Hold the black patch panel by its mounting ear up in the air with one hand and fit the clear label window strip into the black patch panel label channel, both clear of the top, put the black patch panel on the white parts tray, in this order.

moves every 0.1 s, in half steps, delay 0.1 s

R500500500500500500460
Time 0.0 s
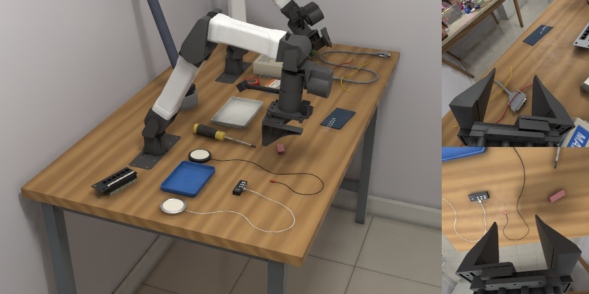C530 R531704616498600501539500592075 L585704760544544422415547478075

R505502506501504501460
R512504516504512502467
R524508530507520502500
R535510544510528505500
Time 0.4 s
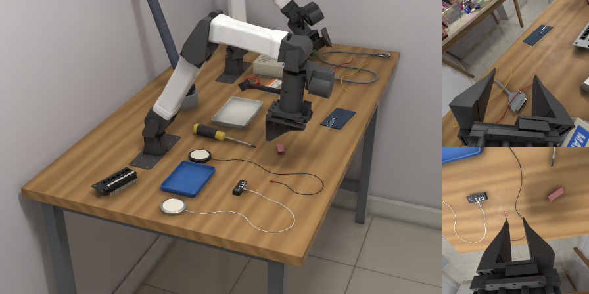C530 R533704619498600503546498589028 L585704760544544422415547478075

R541514552512534508500
R540514553515536508500
R538514554514536506500
R540514556514536506500
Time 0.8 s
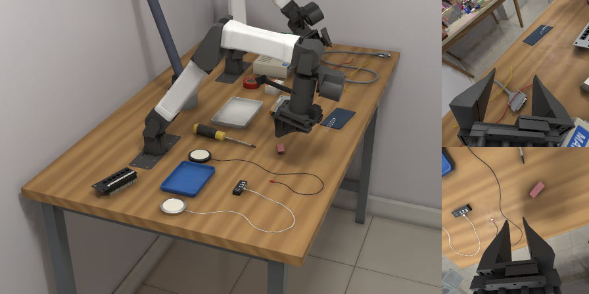C530 R541707629496599513566493575028 L585704760544544422415547478075

R541514557512536508500
R541516555514536509500 L500500500500500500460
R540516553515536508500 L500498492501502499460
R537516553515536508500 L500492479504506496460
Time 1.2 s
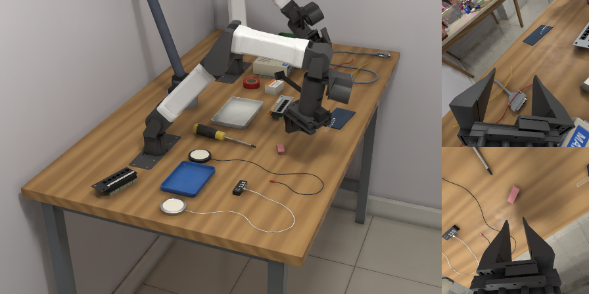C530 R550710640497597523583490555028 L585704759544544421414547479053

R538516554512536508500 L502486463509510495476
R541514555512536508500 L503480449512514492500
R541516555514536506500 L505476439513518491500
R544518555514536506500 L505476437515518489500
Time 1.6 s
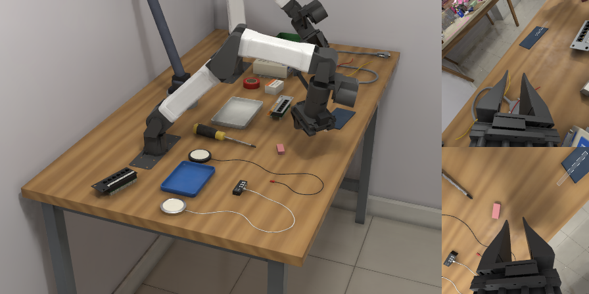C530 R558712650499595532594490532028 L585701750538547421415552490029

R545518553514536506500 L503474435516518491500
R544516552512536508500 L502472434515518492500
R544516552512536508500 L502472434513518491500
R543518553514536506500 L501474435513518491500
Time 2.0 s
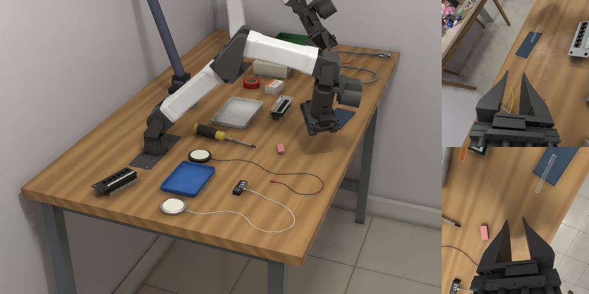C530 R567715660505592539599492507028 L586696737532553421419558506029

R540520553514536506500 L501478435515518492500
R540522553512536508500 L499480433516520494500
R539516549511532506500 L499482439515518492500
R533510543511528503500 L501486448513514494500
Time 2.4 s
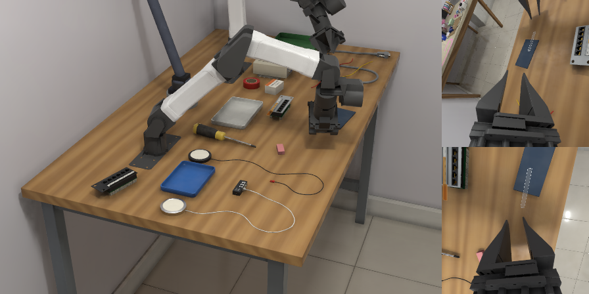C530 R575718670511589545598497482028 L586692724525558423424561522029

R524508532510522505500 L502490460509512495500
R517508525507516505500 L503492468507510496500
R512502516504510502500 L503494479506506497500
hold
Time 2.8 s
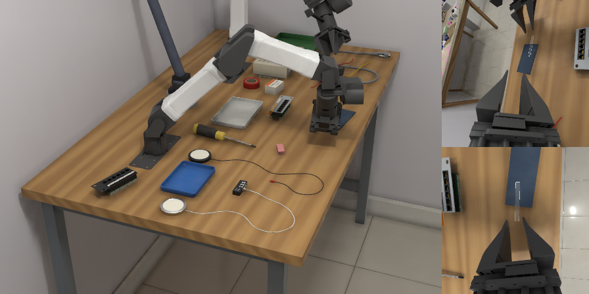C530 R579719675515587547595500470028 L586690718522562424427562530029

hold
hold
hold
R501510507501500499496
R502522511501498499500
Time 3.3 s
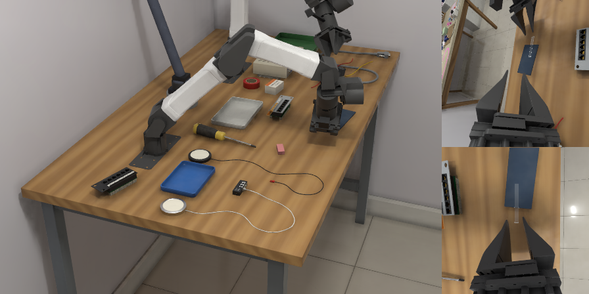C530 R579720676515587547595500470024 L587690718522562424427562530029

R503534516501496499500
R503540516500496497500
R501542510
R498536504
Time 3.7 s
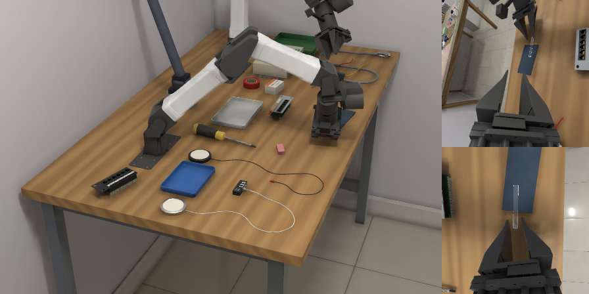C530 R580726678516586548596498471024 L586690718522562424427562530029

R499526501
R497516503501498501500
hold
hold
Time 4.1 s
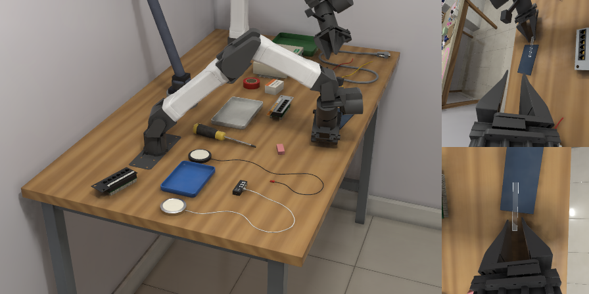C530 R580728678516586548596498472024 L586690718522562424427562530029

hold
R499508501501500501476
hold
hold
hold
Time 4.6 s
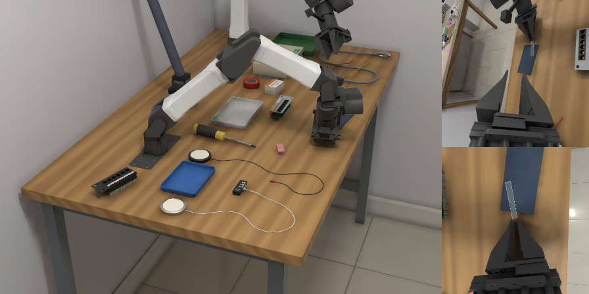C530 R580728678516586548596498472009 L586690718522562424427562530029

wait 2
R497486503
R497464503499500499500 L500502497
R494440500495502486500 L496504487
R492426497491504473500 L493506477
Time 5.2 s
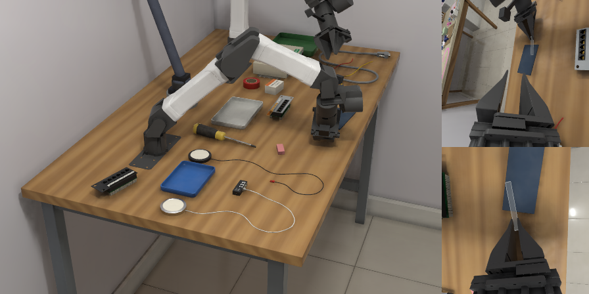C530 R579723678518586547596496471009 L586690717522562424428562530029

R486426494490506466500 L489510461
R485436492489506461500 L486516451
R483450491488506463500 L482518447
R484458488489506464500 L482518447503498500500
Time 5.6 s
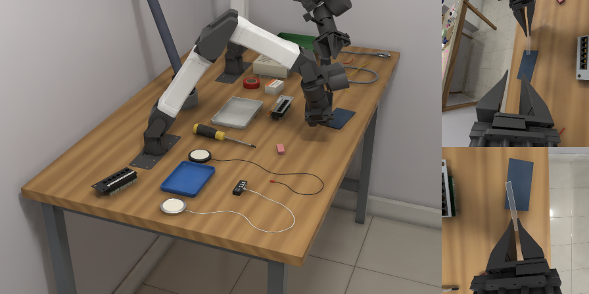C530 R576711676540582540590471469009 L583691708522562424428562530029

R484458488489506464500 L480518445
R483454491489504464500 L480518445
R488456489489506467500 L483516451
R491462490491504473500 L487514458
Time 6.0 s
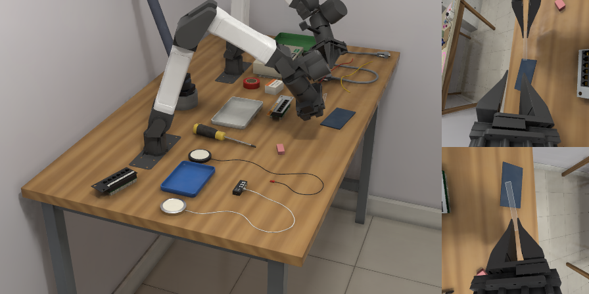C530 R573703674560574532580448469009 L580694698522562425428562530029

R493470493494504478500 L490512468
R494476497497502484500 L494508476
R497486497496502490500 L498502486
hold
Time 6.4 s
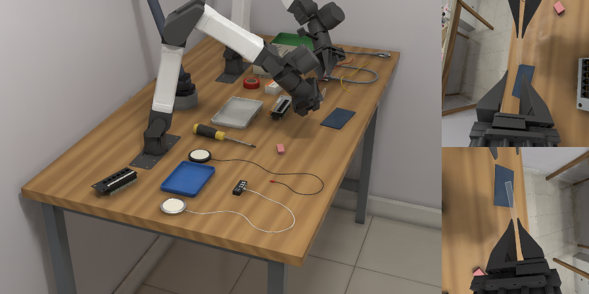C530 R572699673568568528574440469009 L578696693522563425427562531029

R500494500 L503498494
hold
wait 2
L505502490500496500494
L505510485499494501500
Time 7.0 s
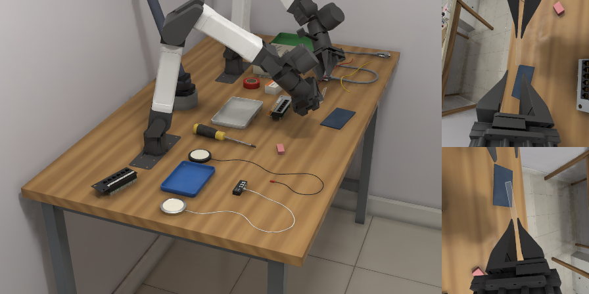C530 R572699673568568528573439469009 L578696693522563425427562530029

L504518478497490503500
L503524473496488504500
L499528472496488504500
L497528470498490504500
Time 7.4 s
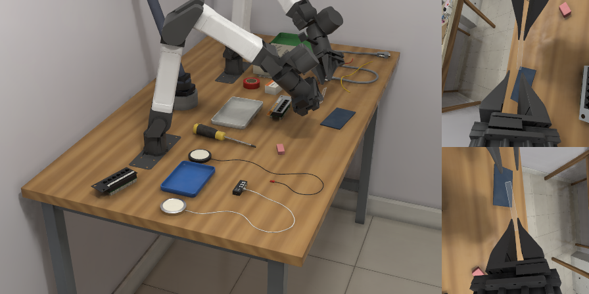C530 R572699673568568528573439469009 L578699688526561425424561524023

L496520474500494503500
L496512477
L499504484
hold
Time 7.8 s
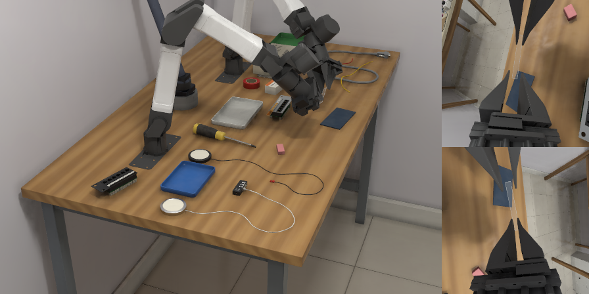C530 R572699673568568528573439469009 L577702684527562426423560521023

hold
L502496496499498499478
hold
hold
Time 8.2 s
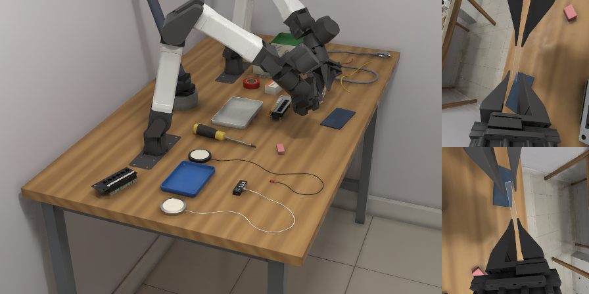C530 R572699673568568528573439469009 L577702683528562426423560521009

hold
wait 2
R499494501500500497517
hold
hold
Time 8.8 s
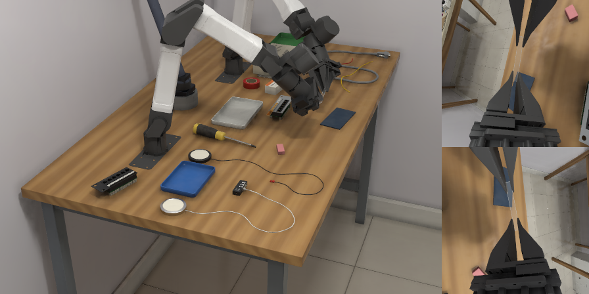C530 R572699673568568528573439469026 L577702683528562426423560521009

hold
R498494489
R493490468
R473492449500500500500
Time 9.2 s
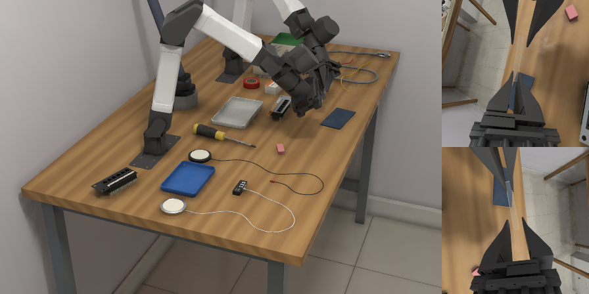C530 R572698670569567528573439469026 L577702683528562426423560521009

R446498431503502506500
R417506426504504510540
R403510431504506513500
R393512441504506513500
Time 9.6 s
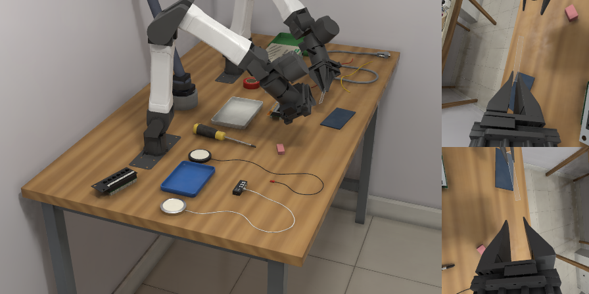C530 R558699656566570527575443466053 L577702683528562426423560521009

R389510446505506514500
R391512450505508514500
R395512452506508513500
R393514453506506513500
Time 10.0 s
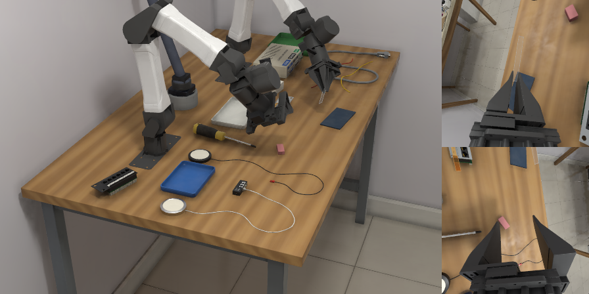C530 R537701645560576526578452461066 L577702683528562426423560521009

R393512453505506514500
R392512455504508513500
R390512456505508512500
R390512456506508513500
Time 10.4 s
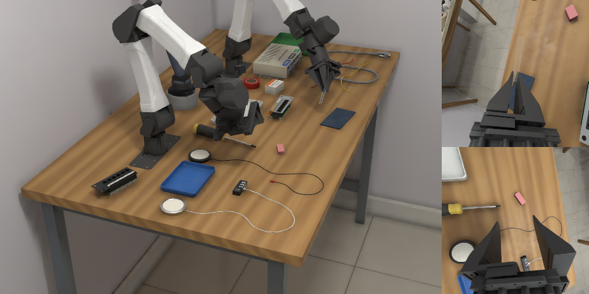C530 R515704634554581525580460456066 L577702683528562426423560521009

R392510455506508513500
R392508455506508513500
R395506452508508512500
R395506452508508512500
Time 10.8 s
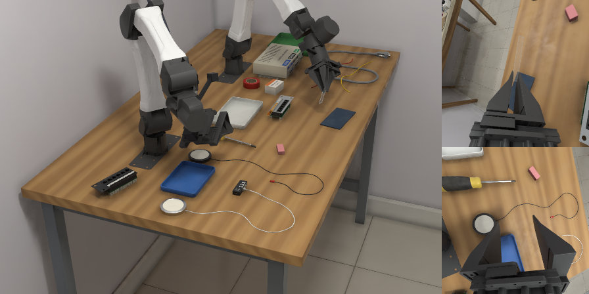C530 R493706625547585525581470450066 L577702683528562426423560521009

R395508452506508513500
R392510452506508513500
R394512451506508513500
R393512453508508512500
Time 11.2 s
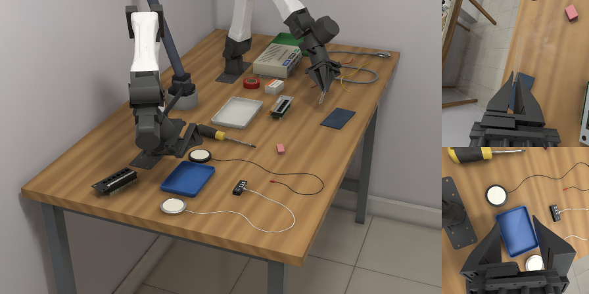C530 R472709614540588525581479445066 L577702683528562426423560521009

R395510455508508512500
R395508455506508513500
R395508455506506513500
R392510455506506513500
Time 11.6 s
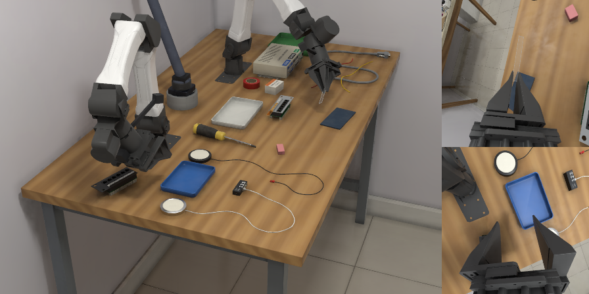C530 R452711604534591525579488440066 L577702683528562426423560521009

R392512455506506513500
R399510459506506513500
R410508466507506510500
R428506476505504509500
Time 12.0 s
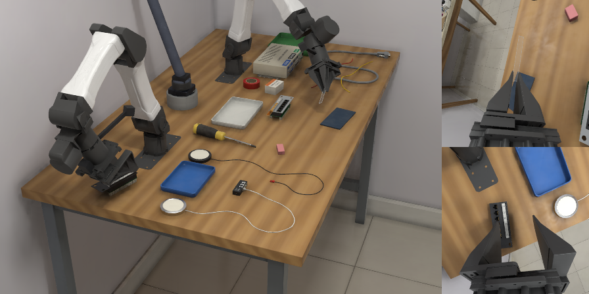C530 R432713595527593527577497436066 L577702683528562426423560521009

R446506484505504506500
R465504491503502503500
hold
R494500500
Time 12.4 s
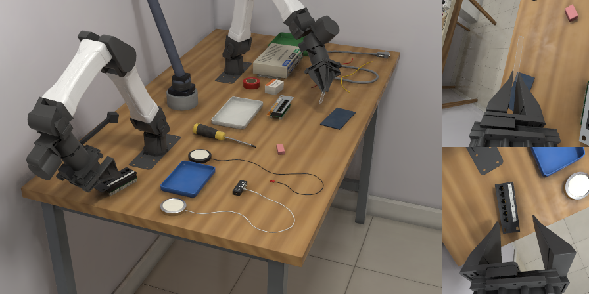C530 R424714592525593528575500434066 L577702683528562426423560521009

hold
R496500501
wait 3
R493508501501502501496
R484514501500502506500
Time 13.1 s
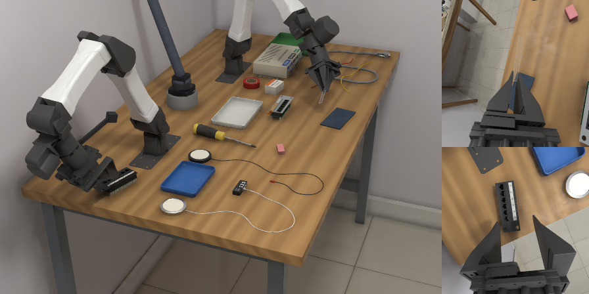C530 R424714592524593527575500434064 L577702683528562426423560521009

R477524499498504510500
R473532500498506510500
R473538500498506510500
R476540500498506507500
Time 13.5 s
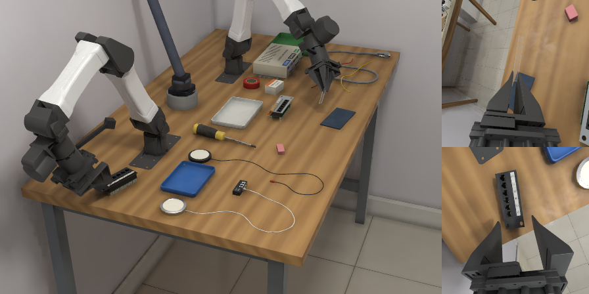C530 R419719592519595525573503432062 L577702683528562426423560521009

R486536499
R494528500
R499518501
hold
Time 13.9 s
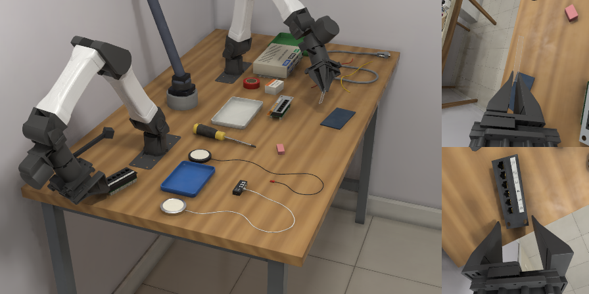C530 R417724591518595524572503431062 L577702683528562426423560521009

R500506503501500501500
hold
R499504501501502501460
R497502500501502501460
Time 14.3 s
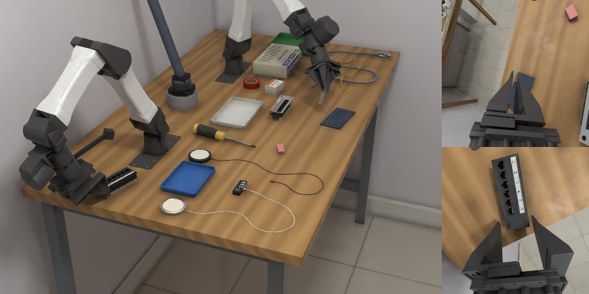C530 R418724592518595524572504431057 L577702683528562426423560521009

R497502500501502501460
R499502499500500500490
R497502500500500500490
R499502499501500501490
hold
hold
R497502500
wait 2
R497482500
R503460500500500500500
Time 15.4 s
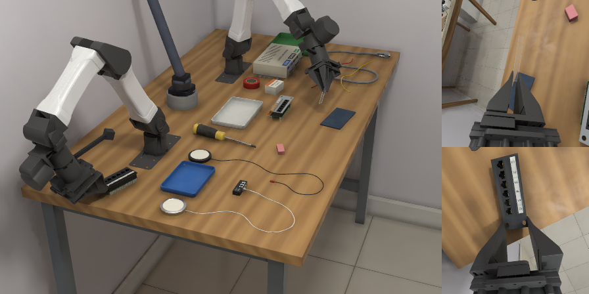C530 R418724592518595524572504430043 L577702683528562426423560521009

R534440505499498496500
R567430512499496493500
R600438512498494489500
R620456513498492486500
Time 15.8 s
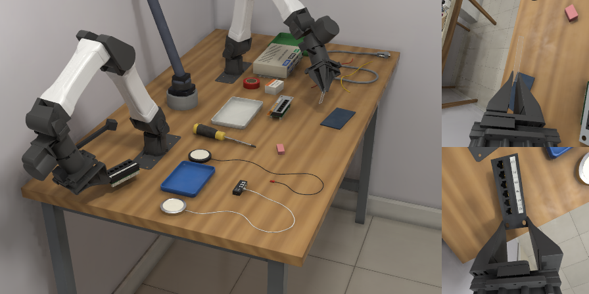C530 R425715591519596522573501432043 L577702683528562426423560521009

R627470518498494483500 L501498499
R626474521498494483500
R623478523498494483500
R622480525498494483500
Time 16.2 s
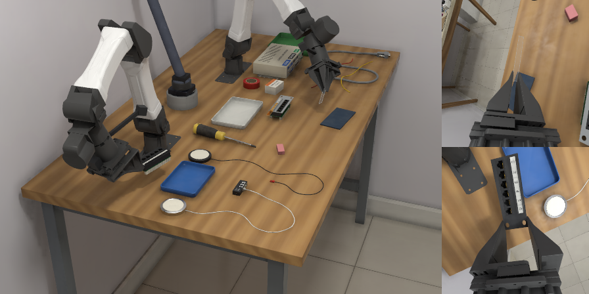C530 R448710593527594520577492436043 L578702683528562426423560521009

R623480529498494483500
R622480530497494484500
R621482536497494484500
R618484542497494484500
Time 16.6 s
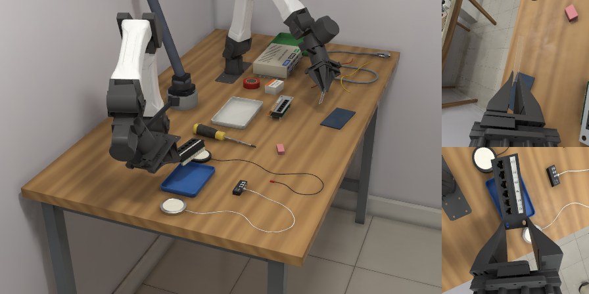C530 R472707598535592518579482441043 L577702683528562426423560521009

R618482547498494483500
R614482548498494483500
R613482551498492483500
R612484555497492484500
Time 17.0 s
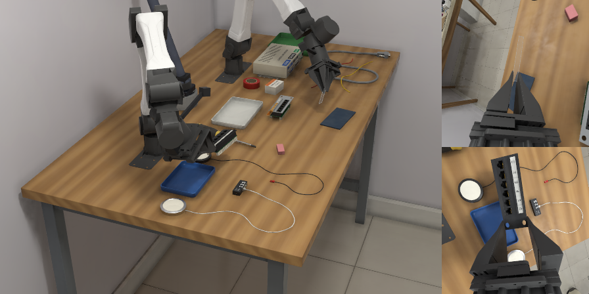C530 R495705606543589517579472446043 L577702683528562426423560521009

R607484562497494484500
R603484566497494481500
R600484569497492481500
R600486572497492481500 L501498499
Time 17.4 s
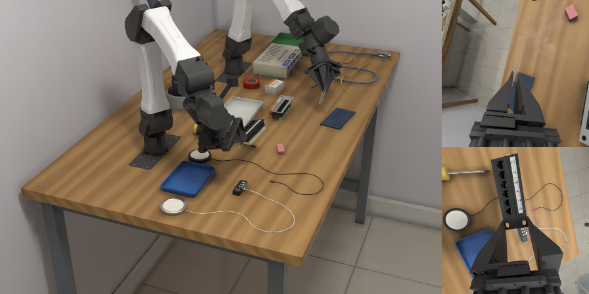C530 R515703617550585516579463451043 L577702683528562426423560521009

R597484577498492483500 L502494509500504500500
R591482580497492484500 L502488520499508499500
R588480585495490483500 L508478539500512497500
R583478589497490481500 L510470553500514497500
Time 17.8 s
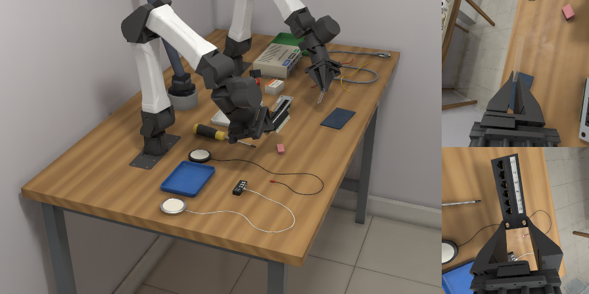C530 R534702632557580516577454456043 L578702686525562426423560524009

R580478592497490481500 L511468560500516497500
R578480589497492484500 L510470559499518496500
R571484582498492486500 L509472551499516496500
R564482571498492486500 L506474543500512497500
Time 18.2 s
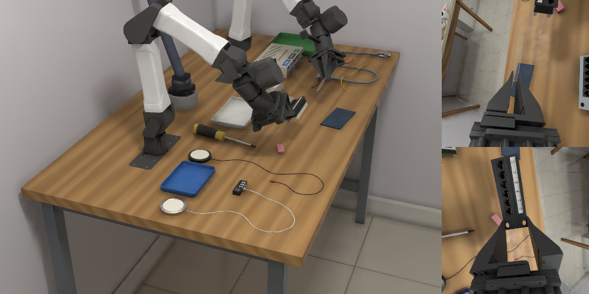C530 R549700649563576517575446462043 L580697698518562424428561532009

R552480555498494486500 L504478531500510497500
R540478542499496487500 L504482523500508497500
R527480524 L504486513
hold
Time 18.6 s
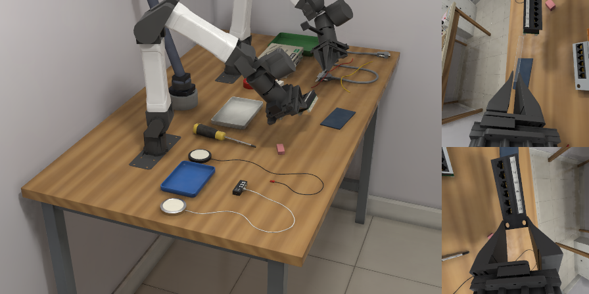C530 R556700659566573517574442465043 L581695704514563423430561537009

R512482505
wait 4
L494498497497498503500
L489504491496494504500
L488512489495492507500
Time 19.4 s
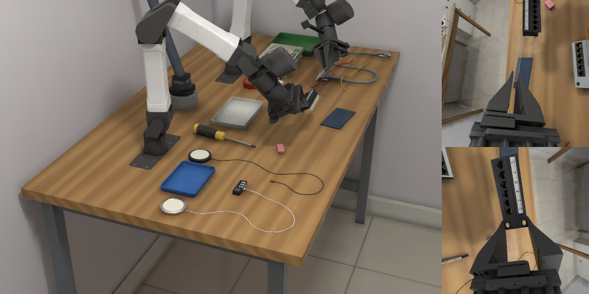C530 R557700659566573517574442465043 L581695703514562423429561536009

L484516488497492508500
L484518485498492507500
L484518485498492507500
L488514489497494506500
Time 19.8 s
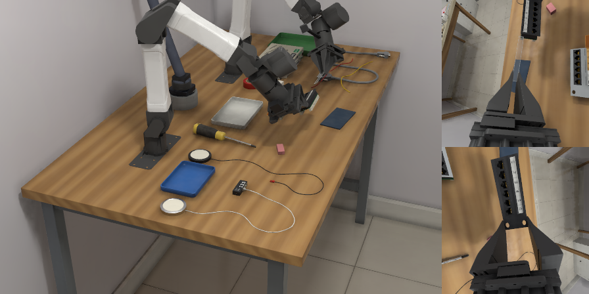C530 R557700659566573517574442465043 L578698700515562423424557531009

L490510492498494504500
hold
hold
hold
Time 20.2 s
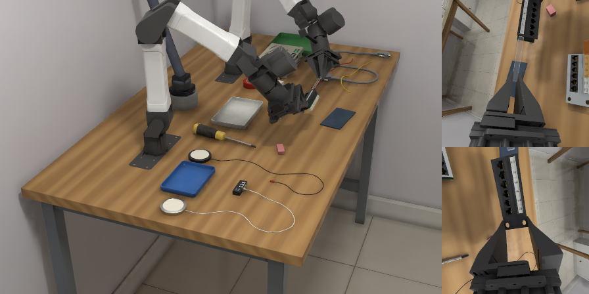C530 R557700659566573517574442465043 L576700699515562423422555528009

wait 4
L500500494
L501500489
L502504490
L505506493
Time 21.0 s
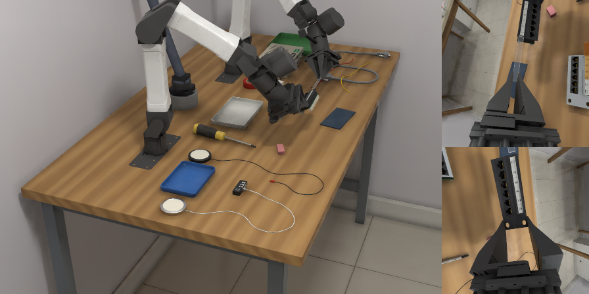C530 R557700659566573517574442466043 L576700698516561423422556528009

hold
hold
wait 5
L505500493500498500508
L503500489
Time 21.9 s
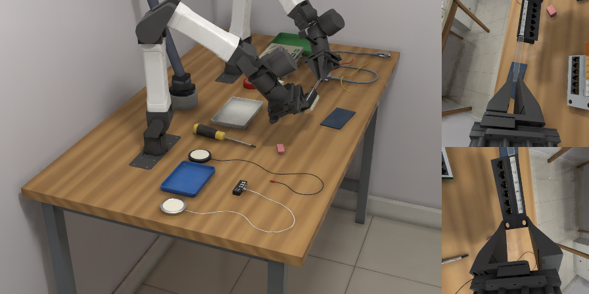C530 R557700659566574517574442465043 L576701698515561423422555528009

L502500487
L501500489
L499498487499500499500
L495496486
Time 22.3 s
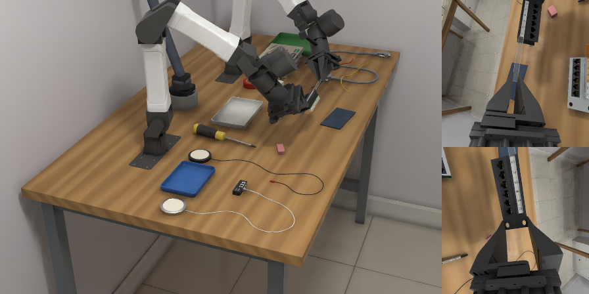C530 R557700658566574516574442465043 L576701696516562423421555528010

hold
hold
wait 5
L498498486
L496498477
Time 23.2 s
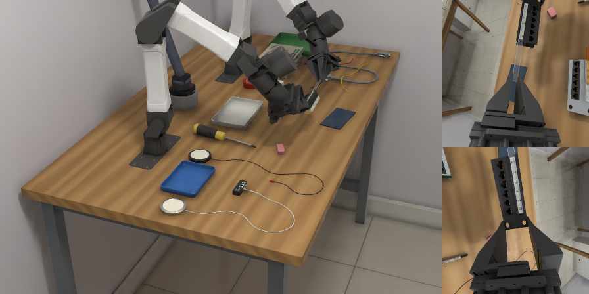C530 R557700658566574516574442465043 L575701695516561423421555528010

L493498468
L493498466
L492498464
L492500467
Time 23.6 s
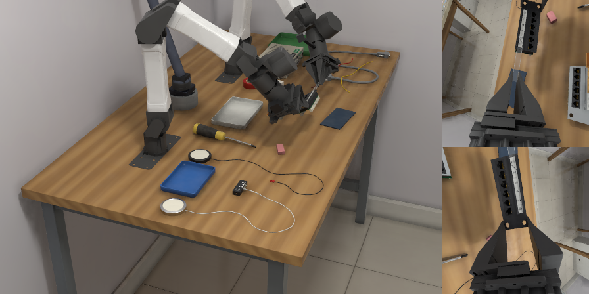C530 R557700658566574516574442465043 L573701689515561422422555528010

L493500466
L495498467
L496498471
L498498477
